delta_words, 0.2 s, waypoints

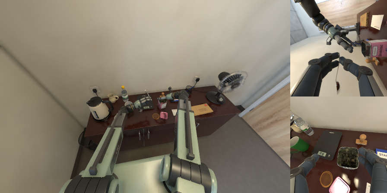R 175 694 642, -46 70 55, 85 18 49, 100, tips 0 -59 146, 12 58 147, -12 58 146. L 44 655 578, 92 -17 36, 9 97 23, 0, tips 0 9 144, 12 -6 146, -12 -5 146. Camera 870, 0 73 68, 100 0 0

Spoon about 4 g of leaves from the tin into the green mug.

R right 24 down 29 tipaway 9 cw 5 tipright 5 open 1t500500500i500500500m500501501 L right 0 tipaway 0t500477486i500518490m500520490
